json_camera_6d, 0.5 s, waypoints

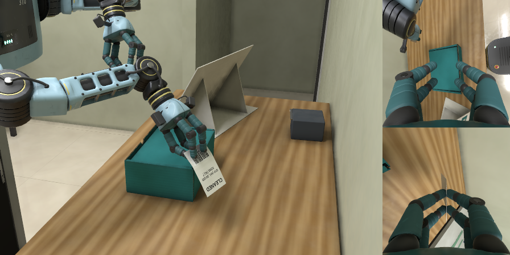R 11 55 986, 55 83 -12, 55 -47 -69, 0, tips 19 -6 130, 19 6 130, -19 6 131, -19 -6 131. L -177 -169 1161, 24 97 -9, -85 26 46, 33, tips 19 25 131, 19 -25 131, -19 -25 131, -19 25 131. Base. Camera 636, 1 -92 -40
{"right": {"position": [0.011, 0.055, 0.986], "rotation": [0.626, -0.312, 0.715, 0.552, -0.470, -0.688], "gripper": 0.000, "thumb": [0.019, -0.006, 0.130], "index": [0.019, 0.006, 0.130], "middle": [-0.019, 0.006, 0.131], "ring": [-0.019, -0.006, 0.131]}, "left": {"position": [-0.177, -0.169, 1.161], "rotation": [-0.463, 0.036, -0.885, -0.852, 0.257, 0.456], "gripper": 0.033, "thumb": [0.019, 0.025, 0.131], "index": [0.019, -0.025, 0.131], "middle": [-0.019, -0.025, 0.131], "ring": [-0.019, 0.025, 0.131]}, "base": [0.000, 0.000, 0.000]}

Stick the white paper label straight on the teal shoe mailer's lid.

{"right": {"position": [0.014, 0.055, 0.988], "rotation": [0.627, -0.308, 0.716, 0.554, -0.471, -0.687], "gripper": 0.000, "thumb": [0.019, -0.001, 0.128], "index": [0.019, -0.003, 0.125], "middle": [-0.019, -0.008, 0.124], "ring": [-0.019, 0.008, 0.124]}, "left": {"position": [-0.173, -0.169, 1.164], "rotation": [-0.463, 0.032, -0.886, -0.853, 0.257, 0.455], "gripper": 0.033, "thumb": [0.019, 0.025, 0.131], "index": [0.019, -0.025, 0.131], "middle": [-0.019, -0.026, 0.131], "ring": [-0.019, 0.025, 0.131]}, "base": [-0.012, -0.009, -0.020]}
